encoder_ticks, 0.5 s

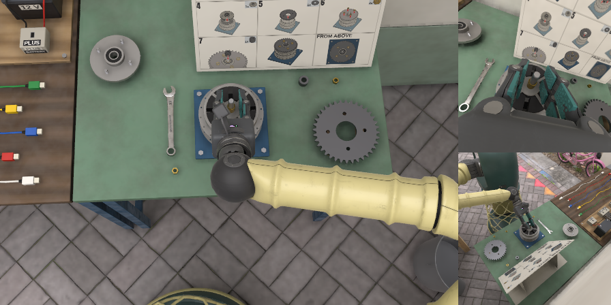R joints 109 30 80 130 47 74 92, 661 90 132, 76 28 -59, 35 -94 0, 33. Torso joints 508. Camera 310 -22 1115, 25 8 -97, 31 -95 0
3284,2385,2958,3530,2579,2889,3090,33,508

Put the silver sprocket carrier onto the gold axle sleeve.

3338,2391,3001,3523,2667,2890,3056,36,509
